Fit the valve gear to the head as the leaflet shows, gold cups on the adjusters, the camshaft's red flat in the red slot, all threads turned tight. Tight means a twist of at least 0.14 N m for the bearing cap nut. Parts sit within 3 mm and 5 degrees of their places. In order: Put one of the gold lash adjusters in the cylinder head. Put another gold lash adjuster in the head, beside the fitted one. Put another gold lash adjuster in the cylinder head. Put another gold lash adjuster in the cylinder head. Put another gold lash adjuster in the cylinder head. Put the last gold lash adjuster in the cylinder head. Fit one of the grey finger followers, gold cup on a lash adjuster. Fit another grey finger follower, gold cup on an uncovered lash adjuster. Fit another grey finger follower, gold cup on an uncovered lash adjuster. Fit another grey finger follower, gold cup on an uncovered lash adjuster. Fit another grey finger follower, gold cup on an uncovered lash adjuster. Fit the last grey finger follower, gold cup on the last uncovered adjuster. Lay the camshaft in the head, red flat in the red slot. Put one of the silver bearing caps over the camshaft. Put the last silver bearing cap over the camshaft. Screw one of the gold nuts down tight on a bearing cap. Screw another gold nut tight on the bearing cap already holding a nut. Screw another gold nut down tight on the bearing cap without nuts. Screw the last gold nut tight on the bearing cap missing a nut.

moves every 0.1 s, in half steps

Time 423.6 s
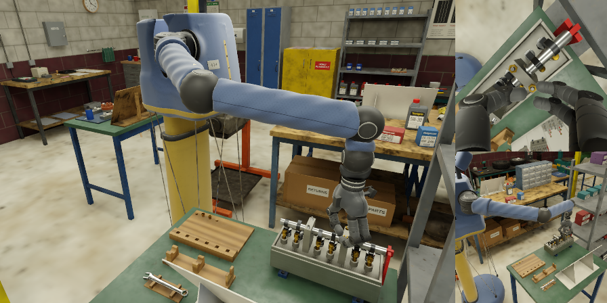C523 R581645423500600501534501406013t500481659i515517661m485515659e480538454

R504492498498406501500m500501501
R504496498498402501500t500501499
R504496500500404500500e522480505
R504494500500404500500m500501500
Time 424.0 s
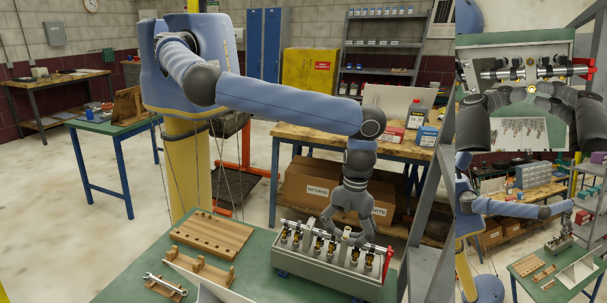C523 R582645422500600501587501451013t500482659i515517661m485516660e482533454

R507494501500404500500
R505496502500402500500
R506496504500400500500e523480507
R506496504498400501500
